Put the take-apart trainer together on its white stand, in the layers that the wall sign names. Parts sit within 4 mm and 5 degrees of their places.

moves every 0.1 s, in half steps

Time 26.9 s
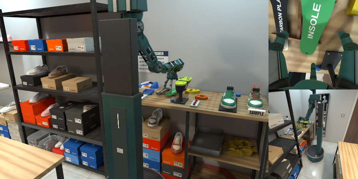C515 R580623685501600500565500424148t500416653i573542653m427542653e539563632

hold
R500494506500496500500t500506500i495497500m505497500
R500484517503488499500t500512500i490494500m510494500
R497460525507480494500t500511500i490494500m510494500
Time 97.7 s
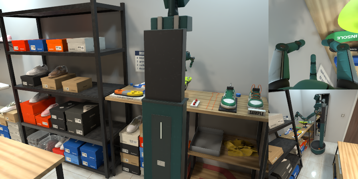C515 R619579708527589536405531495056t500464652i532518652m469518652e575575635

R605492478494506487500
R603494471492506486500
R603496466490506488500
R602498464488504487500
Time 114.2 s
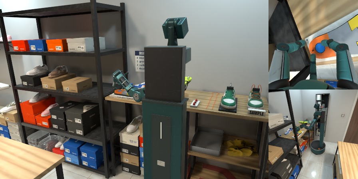C515 R463617700498583556506556418051t500466652i529517652m471517652e508613615

R482474487492512516500t500502500i498499500m503499500
R468472473484524530500t500501500m501499500
R454472463480530542500t500504499i495497499m505497498
R450476457478532547500t500500501i499500500m501500500
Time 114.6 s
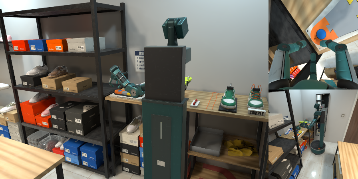C515 R455611694486587548478544413041t500470651i525515652m476514651e503605616

R448480452476532546500t500503500i496498499m504498499
R445482447476532546500t500499501i502501501m497502501
R444486444476534546500
R440486443476536546500
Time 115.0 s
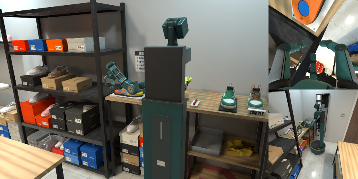C515 R442608682466586538445515418044t500469652i526515652m474515652e498598614

R439486442477536545500
R437486442475538542500
R436486443474540541500
R436486443474540541500
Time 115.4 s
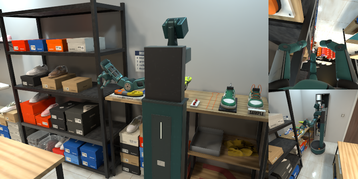C515 R428605669450579535424480438045t500469653i526515652m474515652e492591610

R439486442476538540500
R443486446478536536500
R454490457482528530500
R470492471488518519500
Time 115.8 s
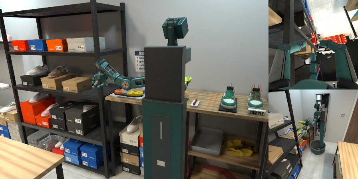C515 R416602658440571538420453462045t500469653i527515652m474515652e488587605

R486496486492510510500
R495498496
hold
hold
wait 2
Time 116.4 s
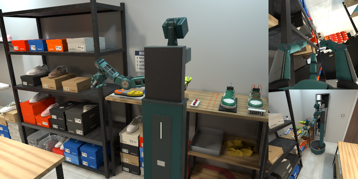C515 R415602657439570538421450465045t500469653i527515652m474515652e487585604

R498498499
hold
hold
hold
B500500501
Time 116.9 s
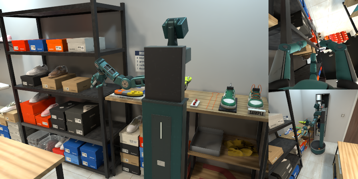C515 R415601657439570538421450465045t500469653i527515652m474515652e487585604

B500500506
B499500513
R500500500 B499500521
R499500497 B499500528
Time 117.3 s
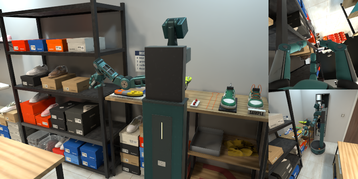C515 R411601652438570536422450462045t500469653i527515652m474515652e485585602

B498500535
B498500540
R499500497 B498500546
B498500552
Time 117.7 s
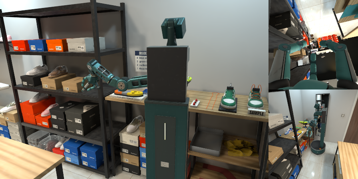C515 R399602634434570528427450453045t500469653i527515652m474515652e479585592

B497500557
B497500562
B496500567
B496500571
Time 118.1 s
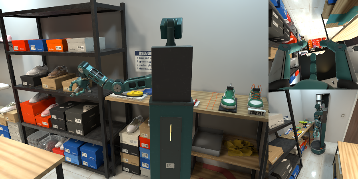C515 R386602602430570515437450440045t500469653i527515652m474515652e472585576

B496500574
R501500498 B496500577
R501500498499500502500 B496500580
B496500582
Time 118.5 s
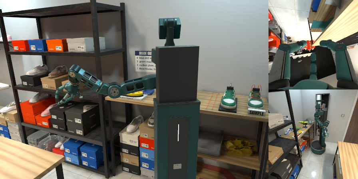C515 R377602560428570498453450427045t500469653i527515652m474515652e467585555

B496500583
R500498500 B496500584
B496500584
B496500584
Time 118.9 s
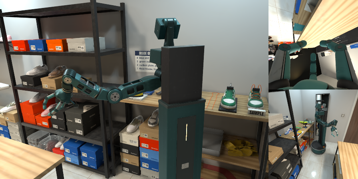C515 R380602513431570480473450418045t500469653i527515652m474515652e468585531

B496500584
B496500582
B496500580
B496500576
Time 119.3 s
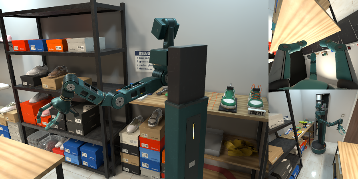C515 R394602470438570464494450414045t500469653i527515652m474515652e475585509

B496500573
B496500569
B496500566
R499500502 B497500561
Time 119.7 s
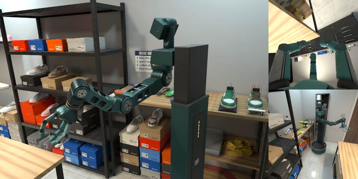C515 R414602436447570452512450414045t500469653i527515652m474515652e485585492

B497500555
B497500549
R499498502 B498500543
B498500537
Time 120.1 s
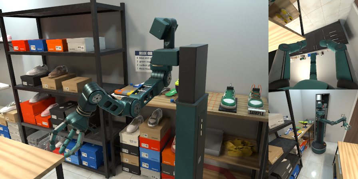C515 R432602415455570444525450417045t500469653i527515652m474515652e494585481

B498500531
R499500502 B499500524
R499500502 B499500517
R497500503 B499500510
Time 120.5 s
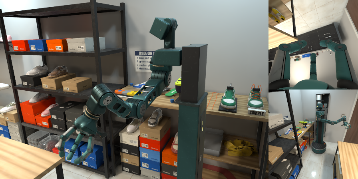C515 R443601406459570441532450420045t500469653i527515652m474515652e499585476

B500500504
B506500501
B514500499
B523500499
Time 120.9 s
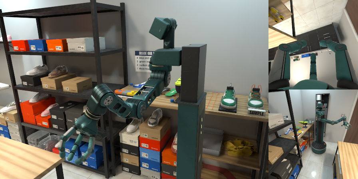C515 R442601406460569440533450420045t500469653i527515652m474515652e497585477

B531500498
B540500498
B547500498
B553500499
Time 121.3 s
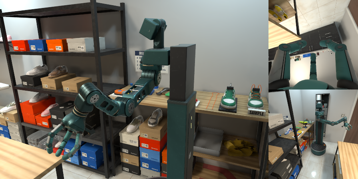C515 R427601414460570440532450420045t500469653i527515652m474515652e483585485

B559500499
B564500500
B567500500
B568500500
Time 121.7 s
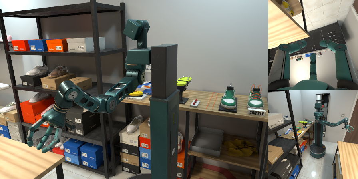C515 R403601427460570440532450420045t500469653i527515652m474515652e458585498

B569500500
B569500500
B567500500
B564500500
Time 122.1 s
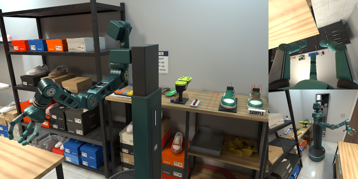C515 R376601441460570440532450420045t500469653i527515652m474515652e432585512

B560500500
B555500500
B548500500
B541500500
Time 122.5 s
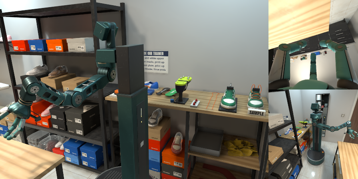C515 R354602453460570440532450420045t500469653i527515652m474515652e410585523

B533500500
B526500500
B517500500
hold
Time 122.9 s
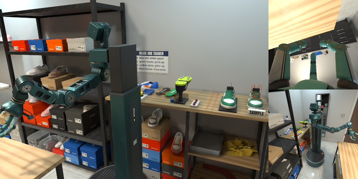C515 R344602458460570440532449420045t500469653i527515652m474515652e400585529

B501500498
B500500493
B501500486
B501500479
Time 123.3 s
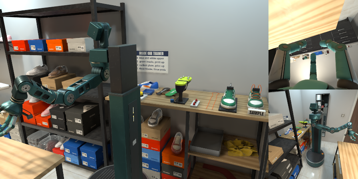C515 R341601461459570441530450419045t500469653i527515652m474515652e398585530

R494500504 B502500472
B502500465
B502500458
R499500502500502500500 B503500453
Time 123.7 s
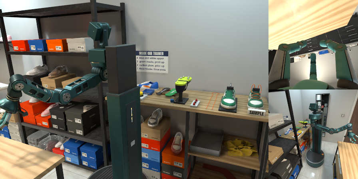C515 R327601474453570446522450416045t500469653i527515652m474515652e391585537

B503500448
R499500502500500500500 B503500443
B504500437
B504500433
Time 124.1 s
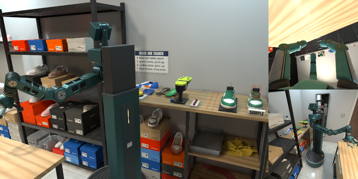C515 R307602499444570455507450414045t500469653i527515652m474515652e381585550

R499498502 B504500429
B504499425
B505499423
R501500503 B505499420
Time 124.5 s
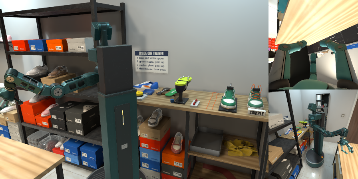C515 R288601536435570469487450414045t500469653i527515652m474515652e372585569

B505499418
B504499417
B504499417
B505499416
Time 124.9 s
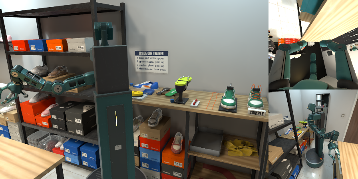C515 R278602582430570486466450420045t500469653i527515652m474515652e367586592

B505499416
B505499416
B505499418
B504499420
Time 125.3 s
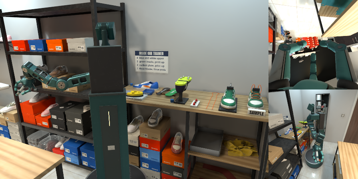C515 R279602629428570504447450432045t500469653i527515652m474515652e368586617

B504499423
B504499426
B504499430
R500500500 B503499434
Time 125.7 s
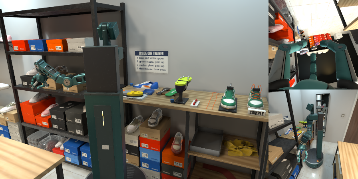C515 R290602669431570520433450445045t500469653i527515652m474515652e374586637

B503499437
B503499442
B503499447
B503499453
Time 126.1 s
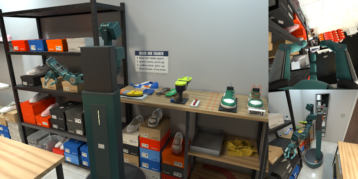C515 R305602698436570532424450458045t500469653i527515652m474515652e382586652

R499500497 B502500459
B501500466
B501500471
B501500477
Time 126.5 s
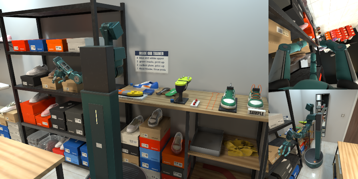C515 R316602715440570539420450467045t500469653i527515652m474515652e388585660

R500498500 B501500484
R498498499 B501500491
R499500497
hold
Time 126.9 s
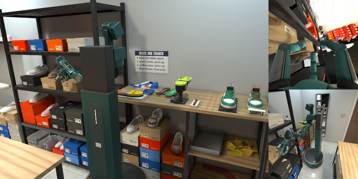C515 R320601719441570541419450469045t500469653i527515652m474515652e390585662

hold
hold
hold
hold
B494500500
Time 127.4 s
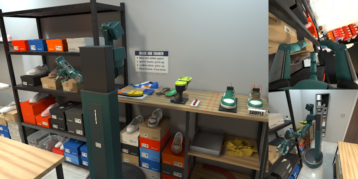C515 R320602719441570541419450469045t500469653i527515652m474515652e390585662

B483500500
B469500499
B456500497
B447500497
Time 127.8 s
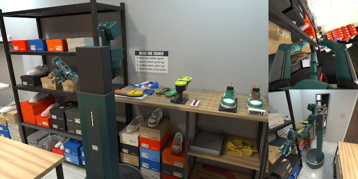C515 R315602711441570541419449469045t500469653i527515652m474515652e384585651

B441501497
B440501497
B442501499
B448500501
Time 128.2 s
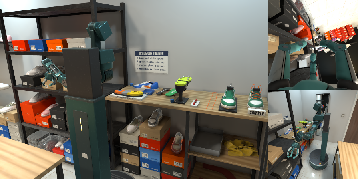C515 R302601686441570541419450469045t500469653i527515652m474515652e372585629

B457500502
B469500501
B482500500
hold
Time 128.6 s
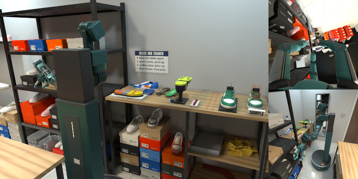C515 R295601672441570542419450469045t500469653i527515652m474515652e365585616

hold
hold
hold
hold
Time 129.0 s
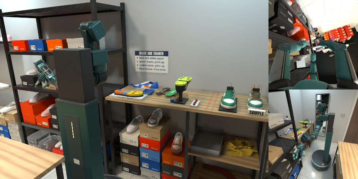C515 R295602674441570541419450470045t500469653i527515652m474515652e365585617

hold
hold
hold
hold
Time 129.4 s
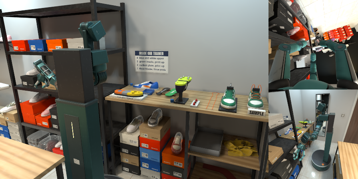C515 R295602673441570541419450469045t500469653i527515652m474515652e365585616

hold
R500498500
R500490500e500492500
R500480500e500480500
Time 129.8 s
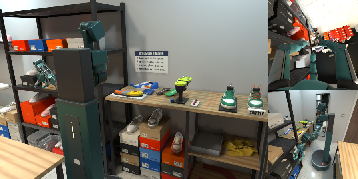C515 R295601673441570541419450469045t500469653i527515652m474515652e365585616

R500470500e500470500
R501462498e500464500
R501454498e500456500
R500450500e500452500
